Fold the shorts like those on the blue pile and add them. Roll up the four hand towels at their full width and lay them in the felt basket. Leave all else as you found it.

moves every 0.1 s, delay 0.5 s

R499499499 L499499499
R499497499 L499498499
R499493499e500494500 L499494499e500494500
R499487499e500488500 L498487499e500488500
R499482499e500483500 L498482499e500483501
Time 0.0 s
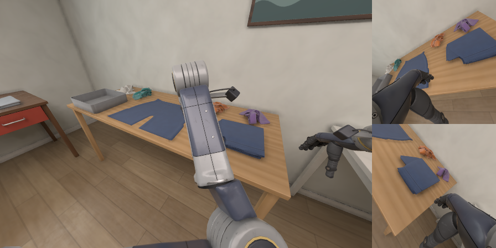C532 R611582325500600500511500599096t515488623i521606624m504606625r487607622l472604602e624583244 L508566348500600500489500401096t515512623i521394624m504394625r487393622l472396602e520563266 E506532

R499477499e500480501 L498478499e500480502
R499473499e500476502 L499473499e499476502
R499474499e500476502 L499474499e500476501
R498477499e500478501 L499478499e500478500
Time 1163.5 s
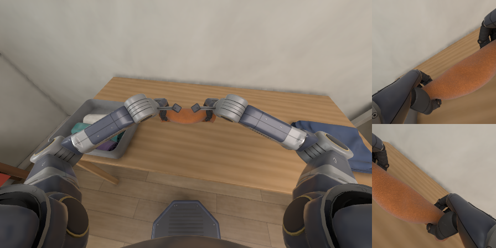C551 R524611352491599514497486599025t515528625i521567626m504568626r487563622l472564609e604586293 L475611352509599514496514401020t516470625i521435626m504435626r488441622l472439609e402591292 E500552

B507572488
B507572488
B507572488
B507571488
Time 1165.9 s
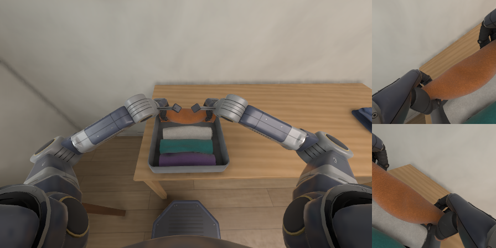C551 R524611352491599514497486599025t515528625i521567626m504568626r487563622l472564609e603586293 L476611352510599514496514401020t516470625i521435626m504435626r488441622l472439609e401591293 E500552

hold
R501503507501500500500 L501503506501499500500
R503506515502499500500 L503506513502499500500
R504507518502499500500 L504507516502499500500
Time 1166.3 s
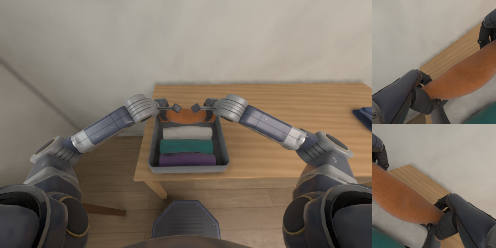C551 R524611352491599514497486599025t515528625i521567626m504568626r487563622l472564609e601586293 L475611352509599514496514401020t516470625i521435626m504435626r488441622l472439609e399591293 E500552

R503507518502499500500 L503508515502499500500
R501511514502499500500 L501512513502499499500
R500515510502500500500e499506498 L500516510502500499500
R500517509e498507498 L499517509502500500500
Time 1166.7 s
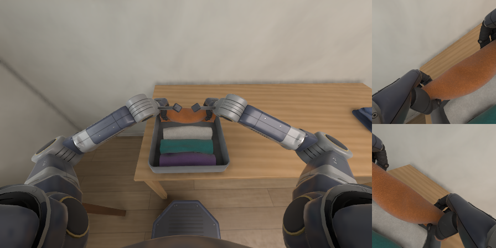C551 R524612354491599515496485599025t515528625i521567626m504568626r487563622l472564609e602586293 L476612354509599515496515401020t516470625i521435626m504435626r488441622l472439609e400591293 E500552

R500518509502500501500e497509497 L499517509
R500520506e497510495 L500520506502500500500e501507496
R500522502e497512494 L500522502e501509493
R500522501502500500500e497512493 L500522500e502511492
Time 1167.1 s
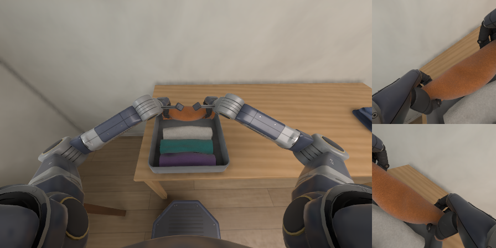C551 R525616361491598516495483598025t515528625i521567626m504568626r487563622l472564609e601588292 L477616360509598517498517401020t516470625i521435626m504435626r488441622l472439609e402593294 E500552

R500521500e497511494 L500521500501500500500e502510493
R500513499 L500513500
hold
hold
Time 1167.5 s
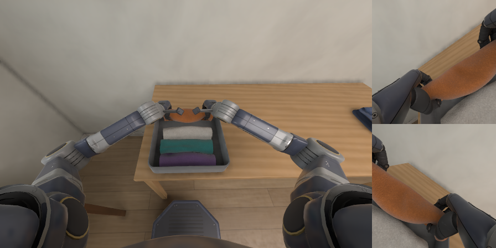C551 R525625365490598518495481598025t515528625i521567626m504568626r487563622l472564609e600591290 L477626365509598519498520402020t516470625i521435626m504435626r488441622l472439609e403597292 E500552

R500499499
hold
hold
L499499500
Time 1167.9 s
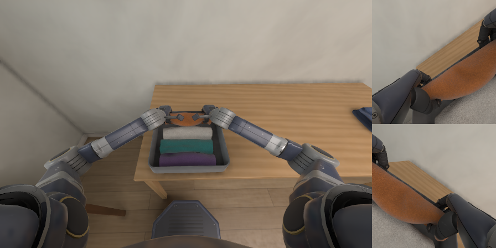C551 R525633366490597520495479598025t515528625i521567626m504568626r487563622l472564609e599596288 L477633365509598520498520402020t516470625i521435626m504435626r488441622l472439609e403601289 E500552

hold
L500499500
hold
L500499499
hold
R500501499 L500501499
R500506500 L500506499
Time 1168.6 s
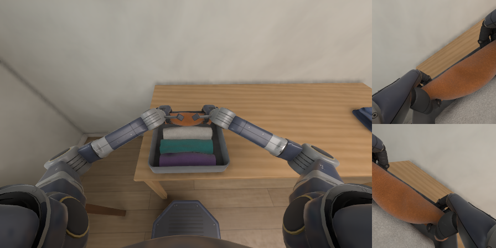C551 R525633366490597520495479598025t515528625i521567626m504568626r487563622l472564609e599596288 L477633365509598520498520402020t516470625i521435626m504435626r488441622l472439609e403601289 E500552

R501510500 L500510500
R500511500 L500510500
R500510501 L500510500
R500509501 L500510501
R500509501 L499510502
R500510502 L500509502501500500500
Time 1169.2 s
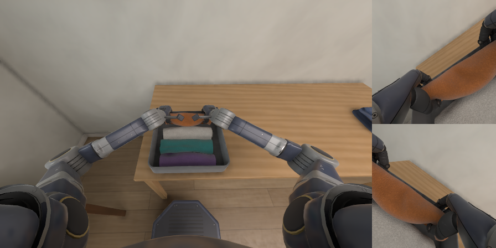C551 R525634366490597520495479598025t515528625i521567626m504568626r487563622l472564609e599597288 L477634365509598520497520402020t516470625i521435626m504435626r488441622l472439609e404601289 E500552

R500509502 L500509502e501501500
R500508502 L500508501
R499507502e498500502 L500507502
R500507502 L500508502
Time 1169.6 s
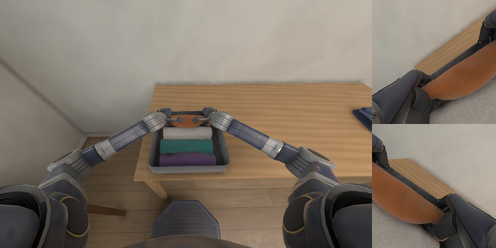C551 R525639367490597520495479598025t515528625i521567626m504568626r487563622l472564609e598599286 L477639366509598520498520402020t516470625i521435626m504435626r488441622l472439609e405603287 E500552

R500508502 L500508502
R500510501499500500500 L500509501499500500500
R500509501 L500509501498500500500
R500505500r500499500 L500505500
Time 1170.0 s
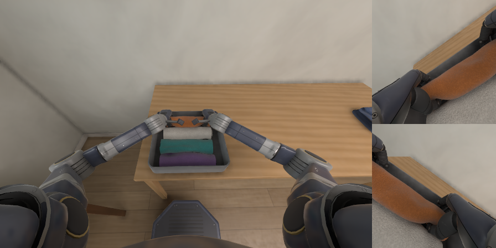C551 R525643368490597520495480598025t515528625i521567626m504568626r487563622l472564609e597601286 L477643367509597521498521402020t516470625i521435625m504435626r488441622l472439609e405604287 E500552

hold
Rt500502500
hold
R500500499499500500500t500501500
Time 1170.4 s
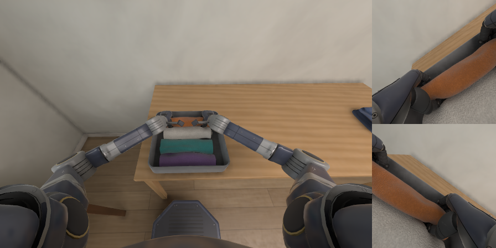C551 R525647369490598519495480598024t515528624i521567626m504568626r487563622l472564609e596601286 L477647369509598520498520402020t516470625i521435625m504435626r488441622l472439609e406605287 E500552

R500499498t500499500i500500499r500502500l500503500 L500499498499500500500t499501500i500499500m500499500r500497500l500496500
R500499497498500500500t500495500i500503500m500503500r500508500l500508500 L500498497t499505500i500496500m500496500r500491500l500492500
R500499497t500493500i500504500m500504500r500510500l501510500 L500498497499500500500t499508500i500494500m500493500r500488500l500488500
R500498497498500499500t499493500i500504500m500504499l500508500 L500498497498500500500i500496500m499496500r500492500l500492500
R500498497t499491500i500505500m500505500r500506500l500507500 L500498497498500500500t500510500i500494500m500494500r500492500l500491500
